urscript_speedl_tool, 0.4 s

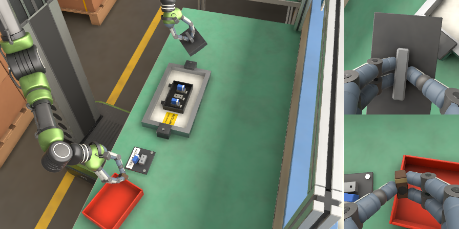R -226 1014 505, 61 77 -20, -32 0 -95, 8, tips 0 -13 144, 12 13 146, -12 13 146. L 28 966 1156, 61 76 -21, -77 52 -37, 8, tips 0 12 145, 12 -13 146, -12 -13 146. Camera 1114, -4 80 60, 100 5 0

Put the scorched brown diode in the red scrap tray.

speedl(in_tool([-0.020, 0.064, 0.007, 0.01, 0.00, 0.00]), a=5) # right
rq_move(255) # right
set_thumb([0.000, 0.000, 0.000]) # right
set_index([0.000, 0.000, 0.000]) # right
set_middle([0.000, 0.000, 0.000]) # right
speedl(in_tool([0.001, 0.001, 0.000, 0.00, 0.00, 0.00]), a=5) # left
rq_move(255) # left
set_thumb([0.000, 0.003, 0.000]) # left
set_index([0.000, 0.000, 0.000]) # left
set_middle([0.000, 0.004, -0.003]) # left
